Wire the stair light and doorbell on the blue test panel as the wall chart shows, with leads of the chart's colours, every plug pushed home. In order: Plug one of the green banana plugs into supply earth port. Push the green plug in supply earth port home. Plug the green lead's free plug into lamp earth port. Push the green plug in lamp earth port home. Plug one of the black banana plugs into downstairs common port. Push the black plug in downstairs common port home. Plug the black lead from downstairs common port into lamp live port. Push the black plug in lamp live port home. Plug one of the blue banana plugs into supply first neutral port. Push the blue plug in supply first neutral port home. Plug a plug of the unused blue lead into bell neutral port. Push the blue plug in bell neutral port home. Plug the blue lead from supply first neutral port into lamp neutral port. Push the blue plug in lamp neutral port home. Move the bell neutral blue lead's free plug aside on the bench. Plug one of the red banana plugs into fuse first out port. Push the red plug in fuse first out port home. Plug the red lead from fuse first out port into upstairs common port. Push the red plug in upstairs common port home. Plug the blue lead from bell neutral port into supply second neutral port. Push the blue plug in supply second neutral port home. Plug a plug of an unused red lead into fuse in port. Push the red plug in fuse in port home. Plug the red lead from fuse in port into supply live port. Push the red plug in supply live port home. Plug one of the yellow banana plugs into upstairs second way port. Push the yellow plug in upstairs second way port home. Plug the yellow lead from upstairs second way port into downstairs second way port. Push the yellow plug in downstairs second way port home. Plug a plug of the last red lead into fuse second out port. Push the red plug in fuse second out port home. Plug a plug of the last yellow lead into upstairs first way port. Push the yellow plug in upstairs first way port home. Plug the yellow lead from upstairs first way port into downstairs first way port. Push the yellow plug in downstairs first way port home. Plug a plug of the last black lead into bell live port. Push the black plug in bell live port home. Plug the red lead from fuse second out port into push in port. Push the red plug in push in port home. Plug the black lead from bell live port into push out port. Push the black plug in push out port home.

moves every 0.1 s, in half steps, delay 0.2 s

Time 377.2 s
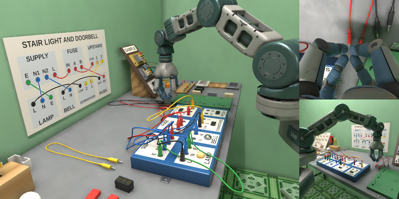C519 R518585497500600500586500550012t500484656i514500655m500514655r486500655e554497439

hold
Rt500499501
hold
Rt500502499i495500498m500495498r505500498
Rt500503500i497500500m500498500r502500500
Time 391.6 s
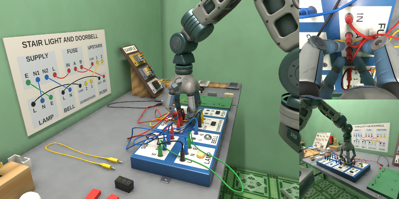C519 R529583440500600500465500594032t500474658i526500658m500525658r475500658e567474396

R491426495t500503500i499500500
R483430492t500503499i496500499
R471440481i495500498
R458450471499502499500
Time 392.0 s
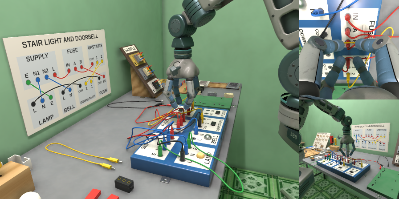C519 R527568439500600501465499594030t500475658i529500659m500524658r476500658e571470391

R451466461499512499500i497500499
R445480456500524500500
R442490453500540500500
R441494452500554500500
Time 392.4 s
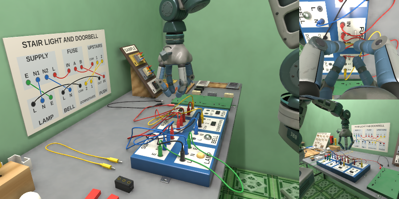C519 R517559431501600500474500596028t500476657i524500657m500524658r476500658e569470387

R441500452500560500500
R442500453501560501500
R444502452500560503500
R442504450499560501500
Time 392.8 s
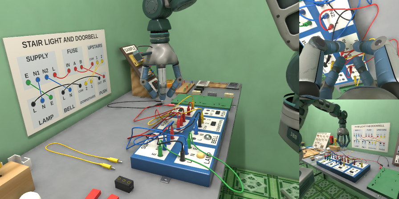C519 R504558421501600500515499599028t500476657i524500657m500524658r476500658e563473385

R441504452500560500500
R441506452501560501500
R444508452501560501500
R444508452500560500500
